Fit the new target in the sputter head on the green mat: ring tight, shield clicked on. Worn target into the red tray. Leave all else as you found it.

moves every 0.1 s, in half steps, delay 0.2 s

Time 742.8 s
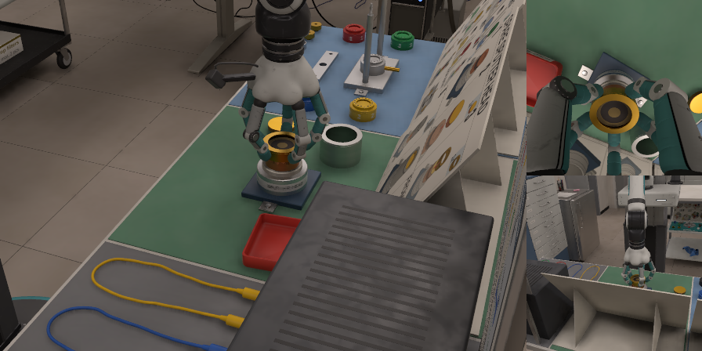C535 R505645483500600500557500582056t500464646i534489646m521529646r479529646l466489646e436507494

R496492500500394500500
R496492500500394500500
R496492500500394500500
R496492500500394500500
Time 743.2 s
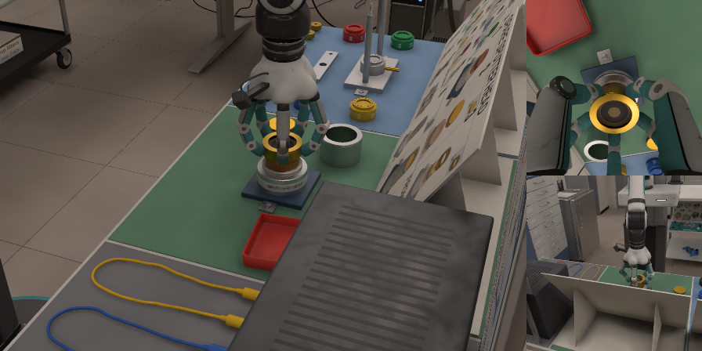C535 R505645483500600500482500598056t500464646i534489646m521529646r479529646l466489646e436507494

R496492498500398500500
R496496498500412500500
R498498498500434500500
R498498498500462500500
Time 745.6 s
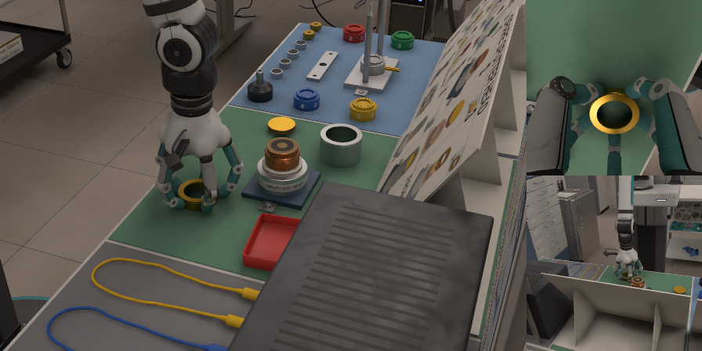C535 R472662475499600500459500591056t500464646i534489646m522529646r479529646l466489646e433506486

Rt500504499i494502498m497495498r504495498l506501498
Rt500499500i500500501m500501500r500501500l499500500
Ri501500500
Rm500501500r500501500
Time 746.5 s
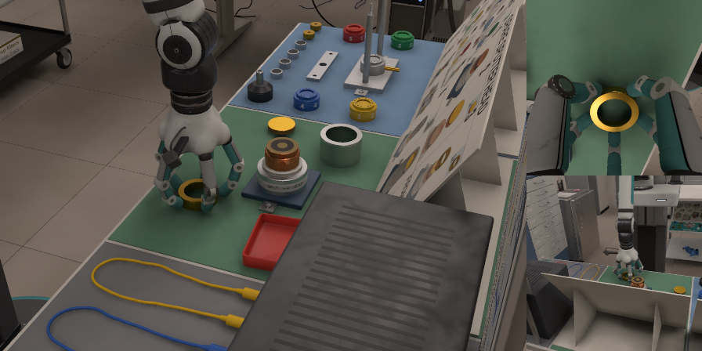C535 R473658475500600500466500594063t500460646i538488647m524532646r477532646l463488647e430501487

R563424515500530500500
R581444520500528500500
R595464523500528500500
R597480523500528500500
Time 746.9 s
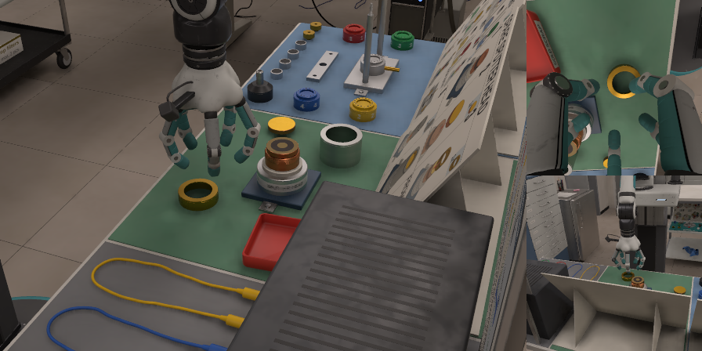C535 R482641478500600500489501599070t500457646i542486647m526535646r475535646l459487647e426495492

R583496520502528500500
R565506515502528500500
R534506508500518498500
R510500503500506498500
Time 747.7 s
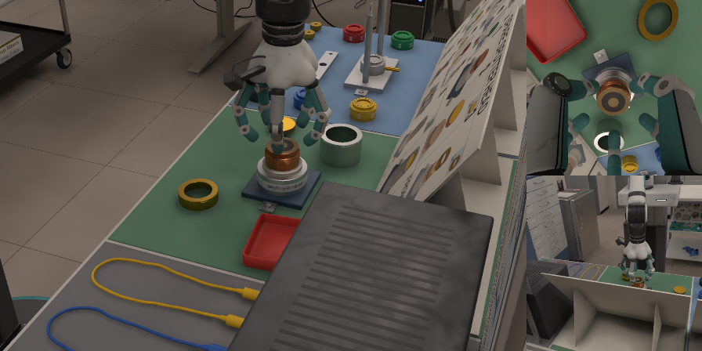C535 R505639484500600500515500599071t500457646i542486647m526535646r475535646l458486647e434504495

R498530498500524500500i495502500
R498522498500522498500t500504500i495501500m497497500r503496500l505501500
R498510498500514498500t500501500i497501499m499499500r501499500l502501499
Rt500506499i490503497m495492498r505492498l510503497
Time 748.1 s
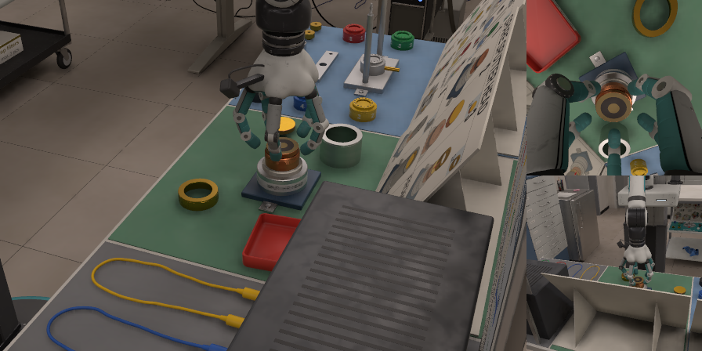C535 R505644484499600500529500596063t500461646i537488647m523532646r477532646l463488647e436507494

Rt500501500i499500500m499498500r501499500l501500500
Rt500504499i494502498m497495498r504494498l506502498
Rt500499501i501500501m501501501r499501501l498499501
Rt500503501i498501501m499498501r501498501l502501501
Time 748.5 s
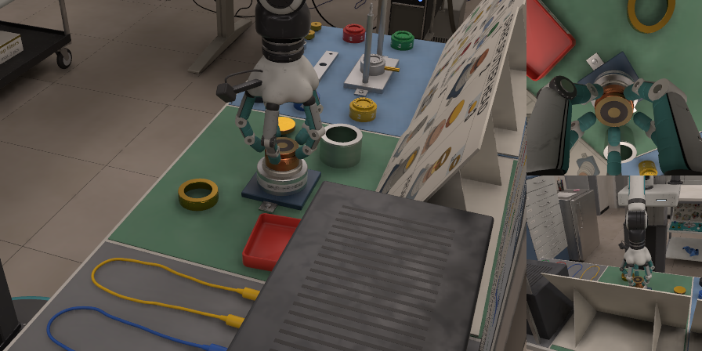C535 R505645483500600500533500595052t500465646i531490645m520527645r481527645l469490645e436507494

Rt500503501i503499502r501498502
Rt500504501i502499501m498497501r502497501l503501501
Rt500505500m497497500r503496500l504501500
Rt500505500m497496500r501499499l504501500
Rt500504499i495502499m498497499r503496498l504501499
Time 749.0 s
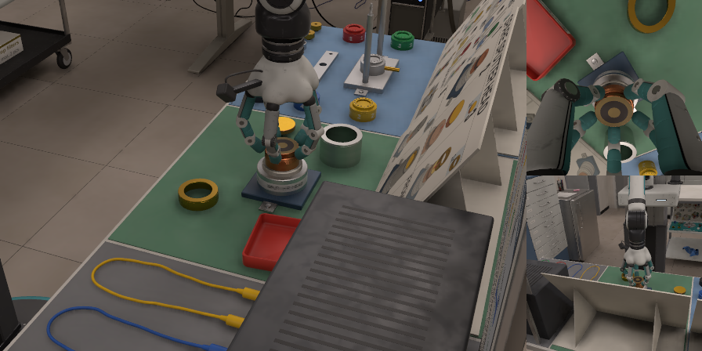C535 R505645483500600500532500595048t500468647i533489647m519526647r481525647l470490647e436507494

Rt500507496i489504496m494492496r507491495l509503496
Rt500511495i484505494m491488493r510486493l514505493
Rt500511495m491487493r510486493l515505493
R496496498500502500500
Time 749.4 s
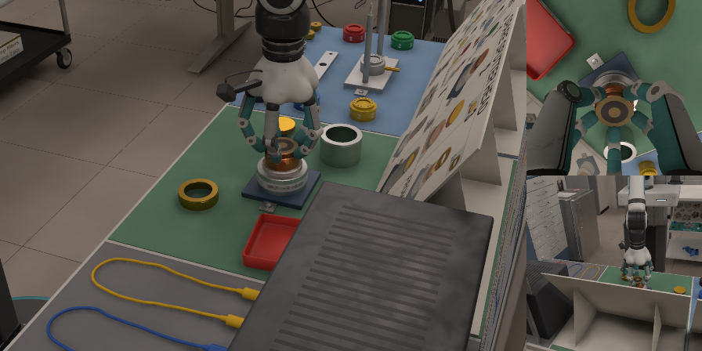C535 R505645483500600500532500595044t500470647i530490646m518524646r483524646l472491646e436507494

R496486496500508500500m491488494l514505494
R497474488500516500500
R498474454500526500500
R498484418502534500500
R499498396502538500500
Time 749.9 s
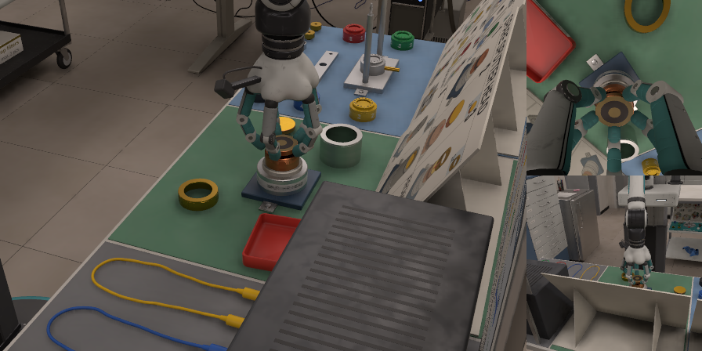C535 R505642482500600499540500592044t500470647i530490646m518524646r483524646l472491646e435506493

R499508390500538500500
R499520392498538500500
R497532398498536500500
R498542418500534500500
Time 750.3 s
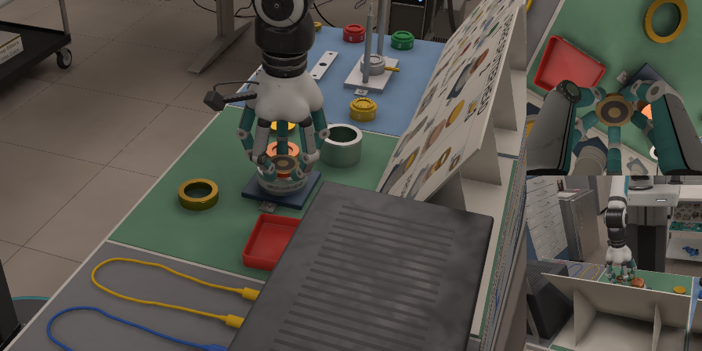C535 R505643460500600500564500577044t500470647i530490646m518524646r483524646l472491646e435510481

R497544442500530498500
R499528472498518498500r508487494
R498506492
R498496500
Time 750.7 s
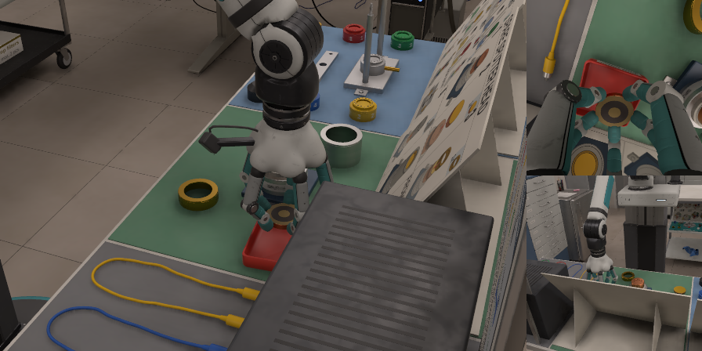C535 R505652444500600501580500560044t500470647i530490646m518524646r483524646l472491646e437519474

hold
R498502500500502500500
R496518498500508500500
R494538498500512500500
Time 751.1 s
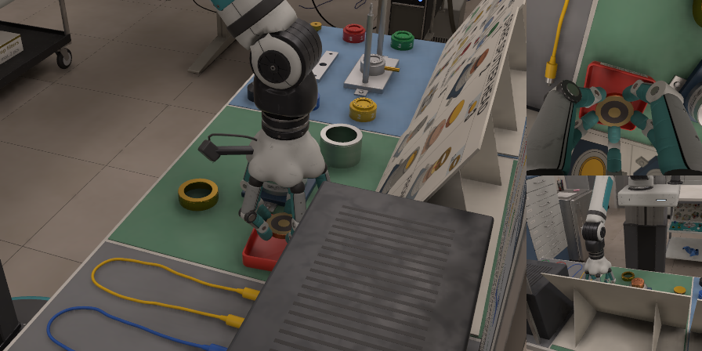C535 R505653444500600500581500559044t500470647i530490646m518524646r483524646l472491646e437519474

R494540498500516500500
R496526500500516498500
R496510500
R496502500
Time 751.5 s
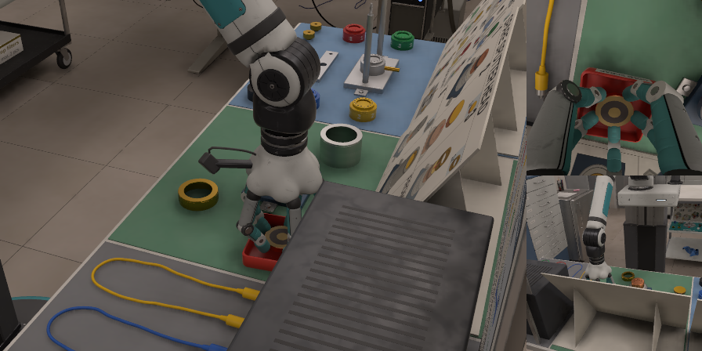C535 R504660444500600500586501551044t500470647i529490646m518524646r483524646l472491646e439524473

R496502500500500500500
hold
R496502500500500500500t500508496i490503496m493491495r506490495l510504495
R496500500t500503499i497501499m497497499r502497499l504501499
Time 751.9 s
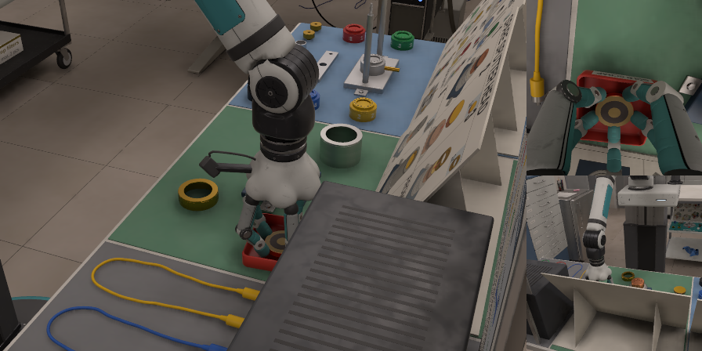C535 R504660444500600500587500549044t500470647i529491646m518524646r482524646l472491646e439524472

R496498500t500499500i501500500m500501500r500501500l499500500
hold
Rt500499500i501499500m501500500r500500499l499500500
R498498500t500499500i502499500m501500500r500500499l499499500
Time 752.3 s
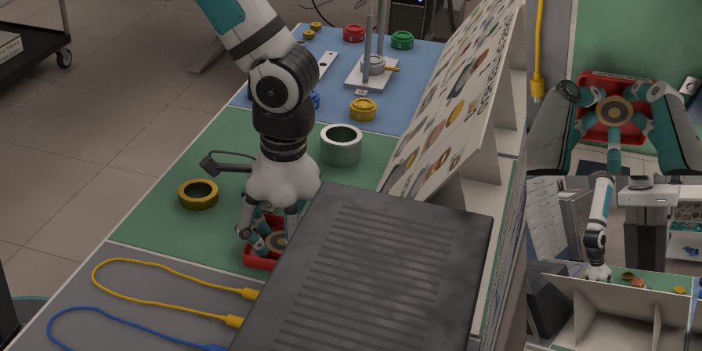C535 R504660444500600500587500549047t500468647i530491646m518526647r481525647l470491647e439524472

R498494500t500497500i504498500m502502500r499502500l497499500
R498470502500494500500t500498500
R498444508500486500500i504498500r499501500l498499499
R500430534500476500500i501499500r499501500l499499500
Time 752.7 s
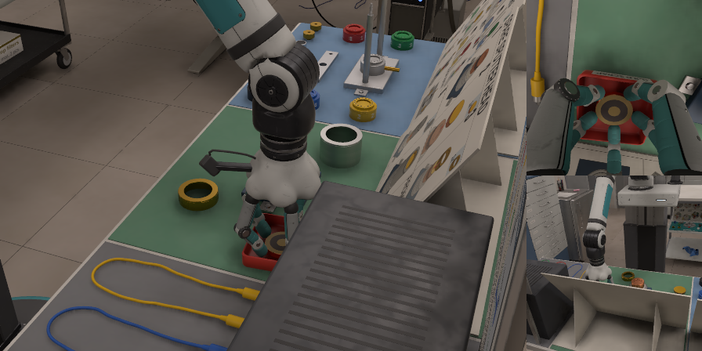C535 R504658444500600500586500550051t500466647i533490646m520527647r481527647l468490647e439522473

R501432564500470500500i499500500r499501500
R504446588500466500500
R503462600500466500500t500499500
R503478604500464500500
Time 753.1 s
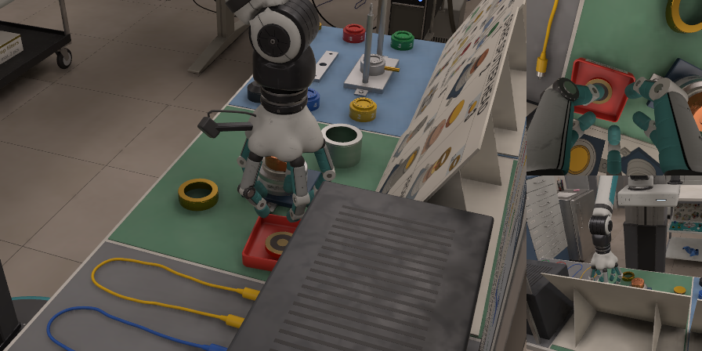C535 R505645456500600500574500567053t500466647i533489646m520528647r480528647l467489646e435511481

R503484604502462500500
R503492606502462502500
R505496606500464500500
R503502606500464500500
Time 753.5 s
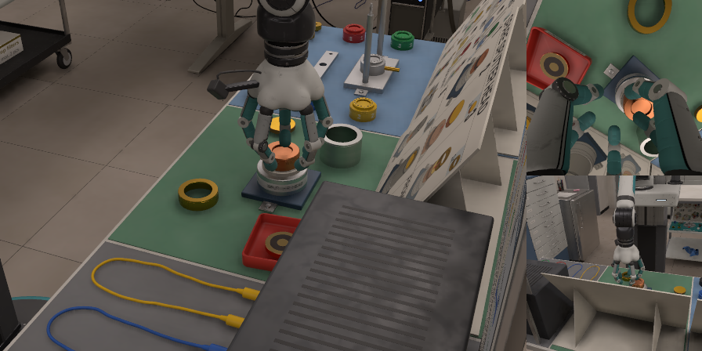C535 R506641479500600500554500584054t500465647i533489646m520528647r480528647l467489646e435506492

R503506604502462500500
R503514604502462500500
R505520602502462500500
R505528600502464500500
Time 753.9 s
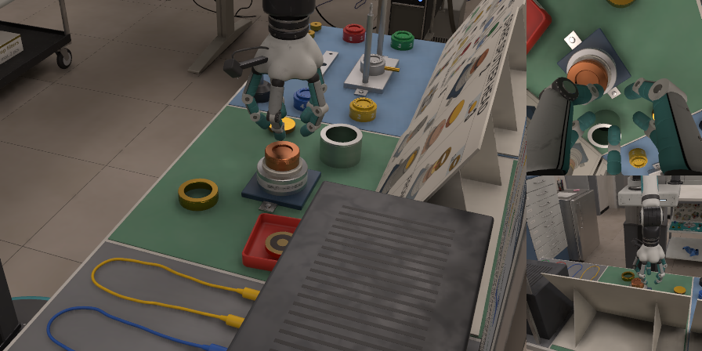C535 R508643501500600500528500596054t500465647i533489646m520528647r480528647l467489646e437507504

R503536594500464500500
R500542576500468500500
R501542554502474500500
R499528526502484498500
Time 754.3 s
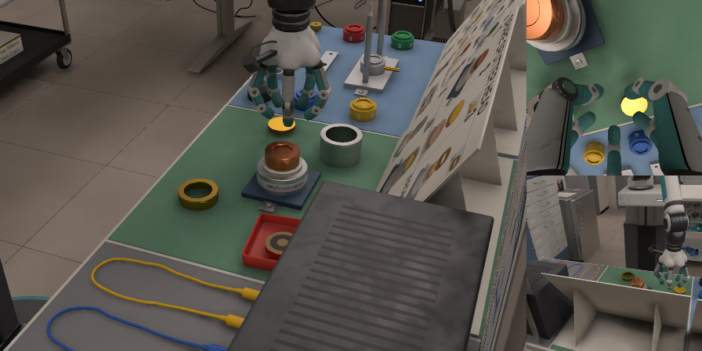C535 R509651521499600499502501600054t500465647i533489646m520528647r480528647l467489646e440513514

hold
hold
hold
R483508511500498500500t500499500i502499501m501502500r499502500l498499500
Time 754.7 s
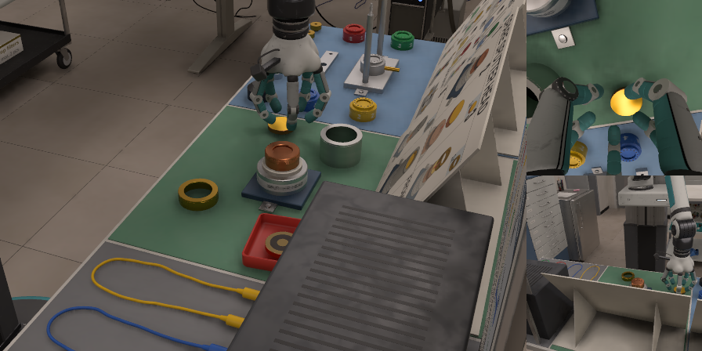C535 R509655525500600500495500600054t500465647i533489646m520528647r480528647l467489646e442515516

R473520521500496500500t500496500i504499501m503503500r498504500l496499500
R479530519r498503500
R490532506
R496522498
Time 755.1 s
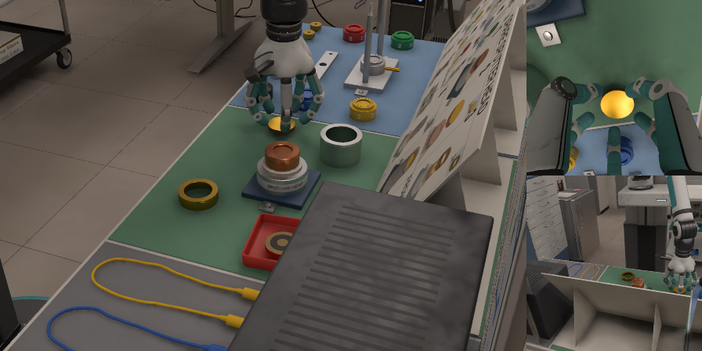C535 R506659528500600500493500600060t500462647i536488647m522530647r478531647l464488647e442517518

hold
hold
hold
Rt500504500i496501500m497497500r502497500l503501500
Rt500508500i493502500m495494500r504494500l507502500
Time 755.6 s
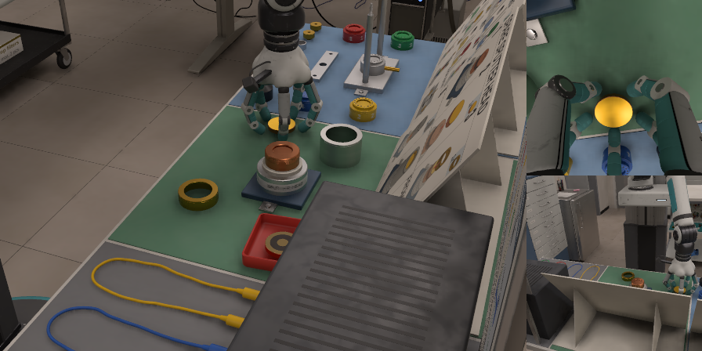C535 R505662528500600500494500600061t500461647i536489647m523531647r478531647l463488647e443519518

Rt500510500i494501500m494492500r506492500l509503500
Rt500506500i494502500m497496500r503496500l505501500
Rt500504500i494502500m497496500r500499500
Rt500504498i495502498m496496498r503495498l505502498
Rt500508496i490503495m493491495r507489495l511504495
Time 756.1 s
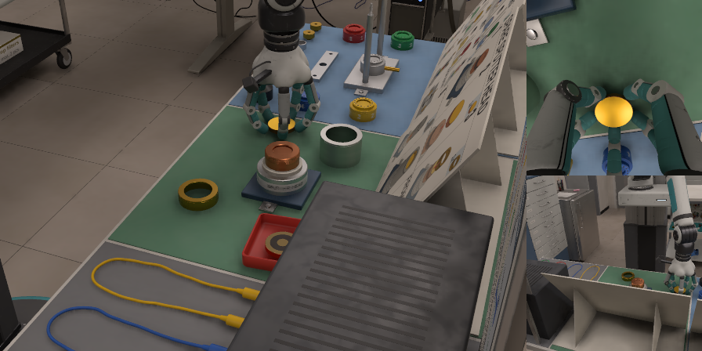C535 R506662528500600500494500600047t500469647i530490647m519525647r481526647l469490647e443518518

Rt500512494i486504493m490487492r511485492l516506493
R498488498500492500500t500511495i487504494m491487493r510486493
R498472496500480500500
R499448482500476500500i488504495
R498430462500476500500
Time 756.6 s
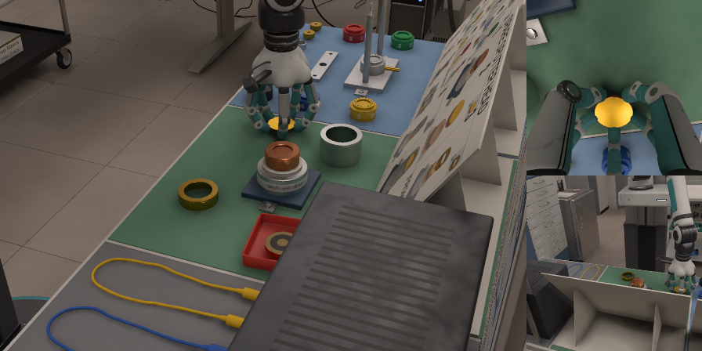C535 R505661528500600500489500599044t500470646i528491646m518524646r482525646l471491646e442517518

R497426440500480500500
R496438422500484500500
R497454408500488500500
R497468402500488500500
